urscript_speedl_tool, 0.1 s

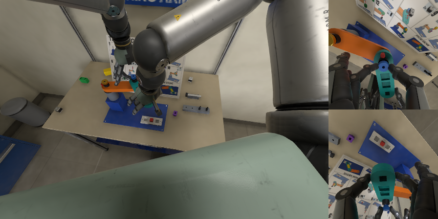R -75 432 299, -18 94 30, -85 0 -52, 51, tips 0 -36 145, 23 78 145, 0 33 146, -23 78 145. L -148 393 418, 0 100 0, 93 0 36, 19, tips 0 20 144, 23 -82 144, 0 -17 146, -23 -84 143. Base. Camera 1482, 0 86 50, 100 0 0

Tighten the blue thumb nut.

speedl(in_tool([0.000, 0.000, 0.000, 0.00, 0.00, 0.00]), a=5) # right
rq_move(183) # right
set_thumb([0.000, 0.000, 0.000]) # right
set_index([0.000, 0.000, 0.000]) # right
set_middle([0.000, 0.000, 0.000]) # right
set_ring([0.000, 0.000, 0.000]) # right
speedl(in_tool([0.001, -0.005, -0.001, 0.01, 0.08, 2.07]), a=5) # left
rq_move(246) # left
set_thumb([0.000, 0.000, 0.000]) # left
set_index([0.000, 0.000, 0.000]) # left
set_middle([0.000, 0.000, 0.000]) # left
set_ring([0.000, 0.000, 0.000]) # left
set_base([0.000, 0.000, 0.00])
